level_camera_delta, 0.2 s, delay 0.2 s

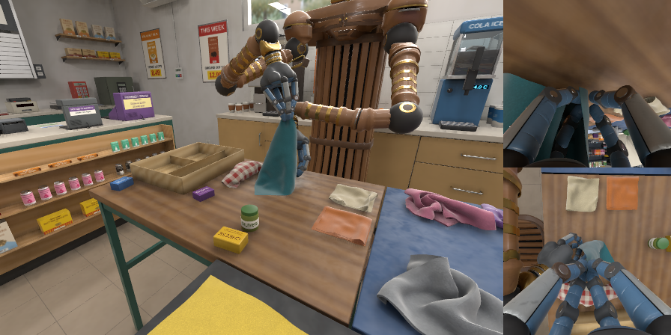R 124 116 835, 24 95 -20, -96 20 -22, 1, tips 0 -11 182, 11 1 181, 0 9 183, -10 -3 184. L 166 345 837, 3 84 -54, 68 38 63, 17, tips 0 18 177, 17 0 177, 0 -18 176, -18 0 176. Base. Camera 391, -1 36 93, 100 2 0

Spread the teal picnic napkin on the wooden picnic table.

R500500500500500500499t500522487i472499482m499468482r534502480 L501500500t500499500i497500500m500503500r502500500
